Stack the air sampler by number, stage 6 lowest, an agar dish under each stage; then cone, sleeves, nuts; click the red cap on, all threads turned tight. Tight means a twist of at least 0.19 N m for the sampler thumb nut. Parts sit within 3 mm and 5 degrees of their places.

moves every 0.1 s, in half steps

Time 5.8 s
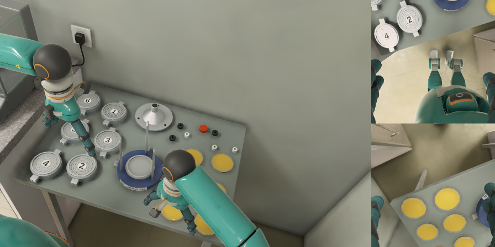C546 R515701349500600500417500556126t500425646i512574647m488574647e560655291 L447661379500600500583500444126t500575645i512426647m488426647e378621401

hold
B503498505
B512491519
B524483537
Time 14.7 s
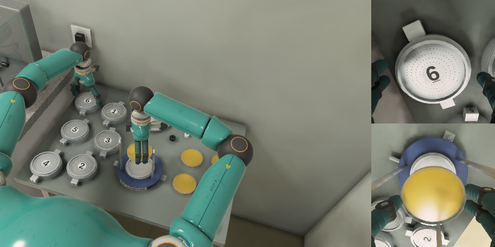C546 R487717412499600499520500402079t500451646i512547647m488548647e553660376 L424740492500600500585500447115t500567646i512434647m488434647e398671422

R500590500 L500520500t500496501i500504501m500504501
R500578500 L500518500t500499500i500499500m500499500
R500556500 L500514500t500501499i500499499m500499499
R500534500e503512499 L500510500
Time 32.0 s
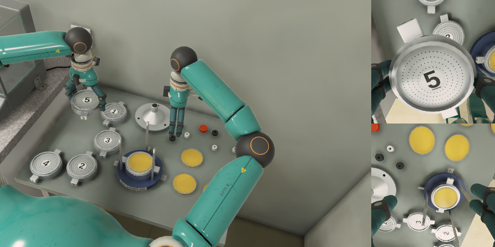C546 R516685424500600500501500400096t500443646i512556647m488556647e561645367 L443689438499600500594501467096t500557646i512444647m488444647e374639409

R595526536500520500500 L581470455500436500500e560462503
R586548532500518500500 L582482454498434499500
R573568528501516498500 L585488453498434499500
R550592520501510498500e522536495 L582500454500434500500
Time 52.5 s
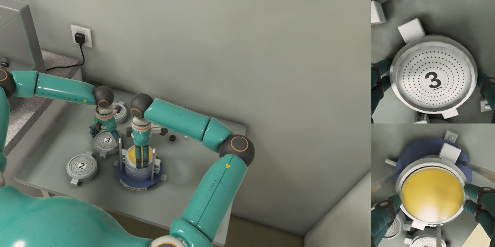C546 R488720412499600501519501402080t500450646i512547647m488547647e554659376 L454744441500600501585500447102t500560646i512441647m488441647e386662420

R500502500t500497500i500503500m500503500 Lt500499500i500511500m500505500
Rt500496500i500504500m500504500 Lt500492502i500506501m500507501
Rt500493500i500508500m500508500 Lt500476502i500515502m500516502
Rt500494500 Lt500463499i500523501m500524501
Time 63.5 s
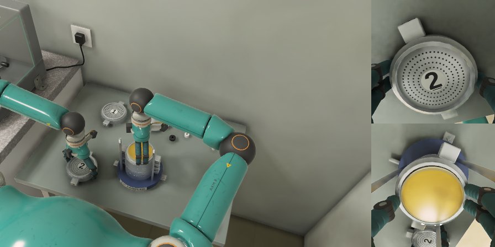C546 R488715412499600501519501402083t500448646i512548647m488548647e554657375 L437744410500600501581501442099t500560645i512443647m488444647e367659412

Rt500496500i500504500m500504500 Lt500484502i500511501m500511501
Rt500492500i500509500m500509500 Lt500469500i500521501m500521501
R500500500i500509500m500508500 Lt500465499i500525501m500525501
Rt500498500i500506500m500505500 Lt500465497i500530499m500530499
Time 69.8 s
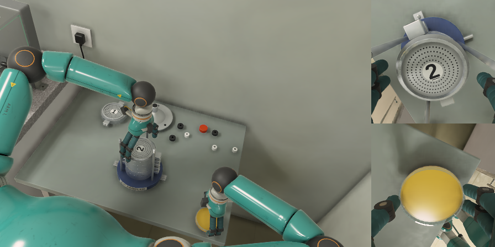C546 R549735365499600500521500402079t500449646i512545647m488545647e595658309 L488707413499600501564500577115t500567645i512434647m488435647e416634412

R491406505 L498402499
R488400508 L496400505500504500500
R483400514 L486416527500520500500
R476400520 L474442552499538502500e477494498
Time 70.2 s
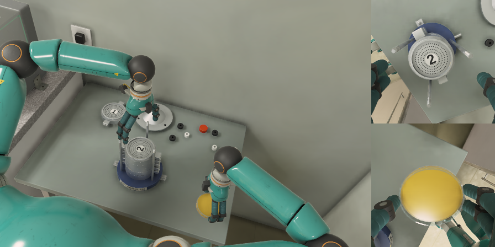C546 R546714367499600500521500402079t500449646i512545647m488545647e593653309 L486687417499600501571500570115t500567645i512434647m488435647e413628409

R466406526e492480547 L464492571499550502500e473516512
R458410534e487476562 L460534579500556500500
R448420542 L459558582500556500500
R439430547 L459562580500556500500
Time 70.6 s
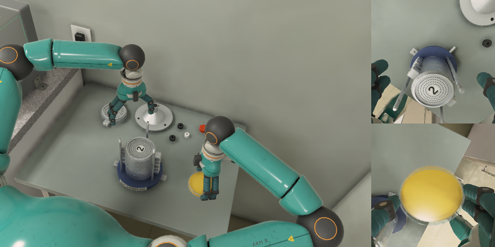C546 R536695375499600499521500402079t500449646i512545647m488545647e591649322 L478694433499600501593501537115t500567645i512434647m488435647e407634413

R431444552500502500500 L461564577500556500500
R425458559 L461562577501556498500
R422470561 L461564577501556498500
R419480562e442482590 L460564579500556500500
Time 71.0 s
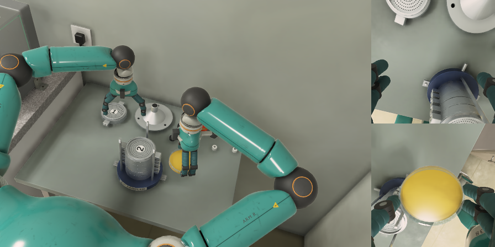C546 R520687387500600499520499402079t500449646i512545647m488545647e581646344 L469708450500600500600500496115t500567645i512434647m488435647e402645417

R418492564e435484585 L461562577500556500500
R418500566e433490580 L461562577500558500500
R417506563e429496575 L461562577501558498500
R419512562e427504570 L461564577503556499500
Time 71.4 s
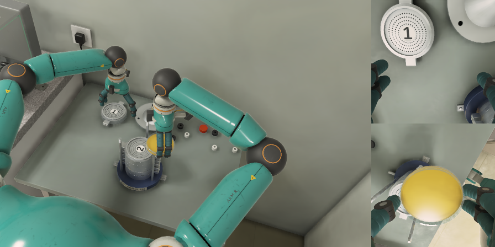C546 R502687401500600499520499402079t500449646i512545647m488545647e566643361 L460722466500600500590500456115t500567645i512434647m488435647e401656420

R425514559e429506560 L463560573502552501500
R432512553502502501500e434504549 L469550565502548501500
R450510539e453502531 L477538547502536501500
R470506524e469502519 L487524529502522501500
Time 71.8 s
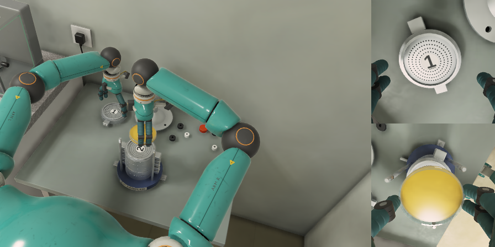C546 R489690411500600499519499402079t500449646i512545647m488545647e552644372 L453732478499600500573501431115t500567645i512434647m488435647e405665422

R487502509e488502508 L496512514500510500500
Re498496499
L500498500
hold
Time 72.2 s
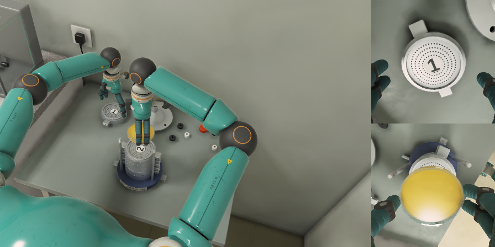C546 R488690412499600500519500402079t500449646i512545647m488545647e551644373 L453732479499600500571501429115t500567645i512434647m488435647e406666422

hold
hold
R500514500 L500508500
R500530500 L500516500501502498500
R500554500 L500528500
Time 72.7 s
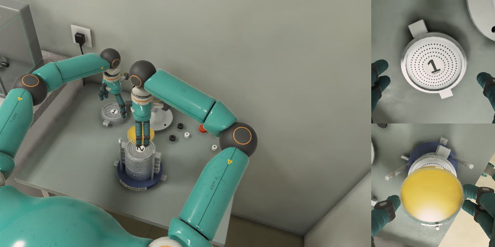C546 R488693412499600500519500402079t500449646i512545647m488545647e551645373 L453734479499600500570501429115t500567645i512434647m488435647e406667422

R500572500499498502500 L501534503
R501570498 L502536501
R501556498500500500500 L500532500
R498538499 L500524500
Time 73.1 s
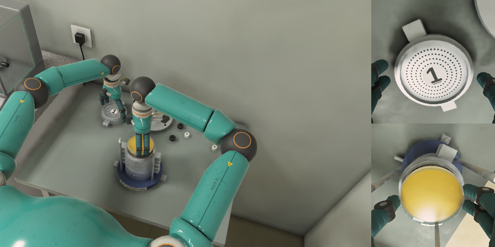C546 R488706411499600499519500402079t500449646i512545647m488545647e553653375 L453741480500600500570500429115t500567645i512434647m488435647e406671422

R498526499e502506501 L500518500
R500512500 L500510500
hold
hold
Rt500508500i500494499m500494499 Lt500495500i500504500m500503500
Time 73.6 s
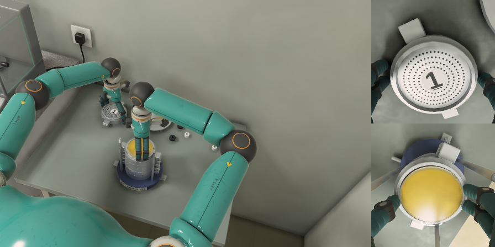C546 R488710411499600499519500402079t500449646i512545647m488545647e553654375 L453744480500600500570500429115t500567645i512434647m488435647e407672422

Rt500503500i500498500m500498500 Lt500488500i500511500m500511500
Rt500499500i500501500m500501500 Lt500488500i500511500m500511500
Rt500498500i500502500m500502500 Li500511500m500511500
R500502500t500497500i500503500m500503500 Lt500499502i500503501m500503501
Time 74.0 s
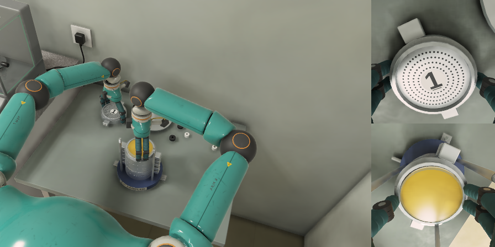C546 R488710411499600499519500402083t500447646i512547647m488547647e554654375 L453744480500600500570500429099t500560645i512443647m488443647e407672422

Rt500496500i500504500m500504500 Lt500484502i500512501m500512501
Rt500493500i500510500m500509500 Lt500469501i500522501m500522501
Rt500495500i500508500 Lt500465499i500525500m500525500
Rt500499500i500505500 Lt500464497i500529498m500529498
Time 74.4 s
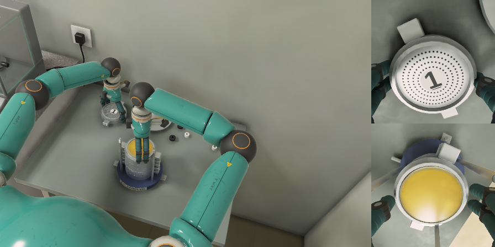C546 R488710411499600499519500402097t500441646i512555647m488555647e554654375 L453744480500600500570500429097t500557646i512444647m488444647e407672422

Rt500502500 Li500530498
Lm500530499
Li500529499m500529499
L500498500
R500492500 L500488500
R500482500 L500472500
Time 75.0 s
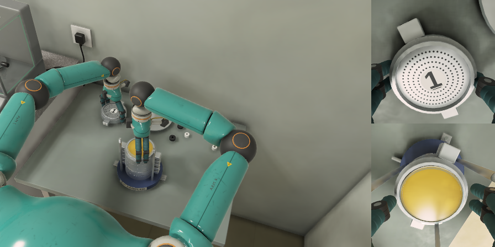C546 R488709411499600499519500402096t500443646i512556647m488556647e553654375 L453742480500600500570500429096t500557646i512444647m488444647e406672422

R500466500 L501444498
R500450500 L502422496500498500500
R504434502 L504404491500494500500e496442494
R510426502 L507398485500490500500
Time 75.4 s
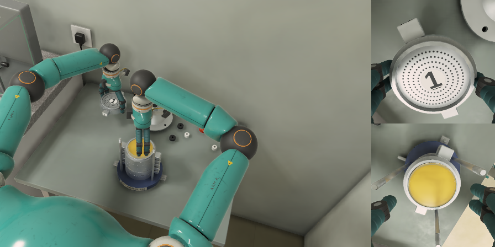C546 R489697412499600499519500402096t500443646i512556647m488556647e553649374 L454725478500600501572501431096t500557646i512444647m488444647e405663422

R522426505500504500500 L512396479500486500500
R536434512500508500500 L514402469499480502500
R554448517500510500500 L520404461500472500500
R567464521500512500500e526486477 L527412451500466500500
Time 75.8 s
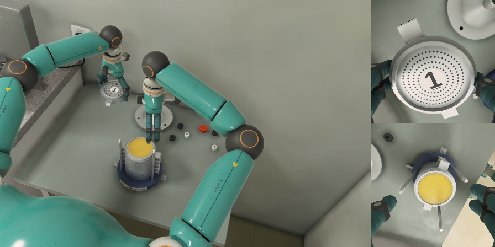C546 R497685415499600499514500401096t500443646i512556647m488556647e555643371 L457704471500600501583501444096t500557646i512444647m488444647e404651419

R574482525500514500500e530494476 L532422440498458499500
R578494526500514500500e530498478 L535432428498450499500
R578500526500514500500e528504482 L540444421500442500500
R576502526501516498500 L542462416499438502500
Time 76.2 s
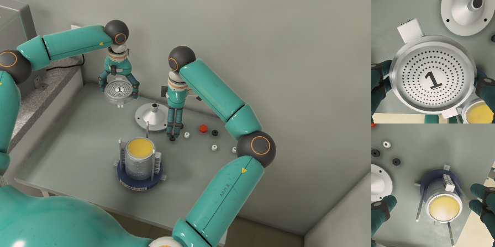C546 R514683421498600499503500400096t500443646i512556647m488556647e561643366 L466691456500600501598500480096t500557646i512444647m488444647e403642416

R578500526501516498500 L544472412498436499500
R578502526500514500500 L544484412498436499500
R578500526500514500500 L544492412498436499500
R576500526501514498500 L545498410500436500500e518470484
